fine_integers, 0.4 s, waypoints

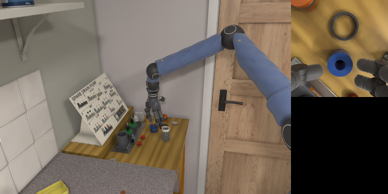R 502 -898 55, 1 0 -100, -37 93 0, 52, tips 0 -38 162, 15 37 164, -15 37 164. Base. Camera 701 365 795, -11 -91 -40, -99 14 -4
50217,-89810,5468,-5899,30740,18,5243,0,-3806,16216,1517,3719,16393,-1517,3654,16413,0,0,0

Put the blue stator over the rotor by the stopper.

50241,-89861,1841,-6050,30807,-112,5271,0,-3830,16288,1517,3730,16448,-1517,3668,16433,-7,3,1
